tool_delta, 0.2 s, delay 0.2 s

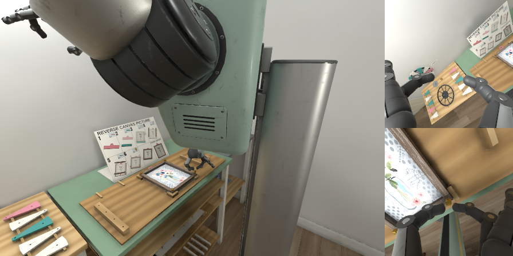R 24 550 901, -1 100 2, 92 0 39, 12, tips 0 -16 129, 23 102 129, 0 14 131, -23 102 129. L -380 -55 561, -54 65 53, 83 52 21, 53, tips 0 36 132, 23 -103 129, 0 -34 134, -23 -102 129. Base. Camera 611, 0 32 95, 100 -2 0

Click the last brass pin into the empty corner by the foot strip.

R500500500500500500489t500505500i500500500m500492500r500500500 L500500500500500500501t500500500i500501501m500500500r500500500 B500500500
